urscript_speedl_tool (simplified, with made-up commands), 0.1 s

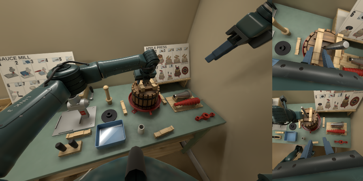R 266 109 313, -24 87 43, 87 0 49, 35. L 34 320 474, -12 87 49, 97 -1 25, 31. Base. Head 0 40. Camera 563, 0 64 77, 100 0 0

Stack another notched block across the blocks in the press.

right: speedl(in_tool([0.000, 0.000, 0.000, 0.00, 0.00, 0.00]), a=5)
right: rq_move(175)
left: speedl(in_tool([-0.086, 0.029, -0.109, -0.19, 0.01, 0.34]), a=5)
left: rq_move(183)
set_base([0.000, 0.000, 0.00])
set_head([0.00, 0.00])
